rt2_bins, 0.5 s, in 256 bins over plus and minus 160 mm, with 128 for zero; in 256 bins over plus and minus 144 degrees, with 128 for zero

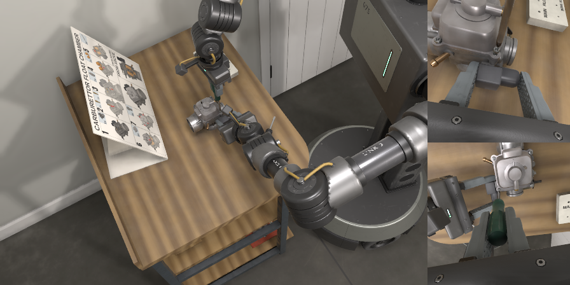R 537 -100 982, 1 0 -100, 30 -95 0, 18. L 523 -86 834, 20 -79 -58, -97 -24 0, 50. Base. Camera 623 654 1989, -3 -50 -86, -96 26 -12

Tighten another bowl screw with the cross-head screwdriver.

0 128 128 128 128 128 183 236 128 128 128 128 128 128 160 128 128 128
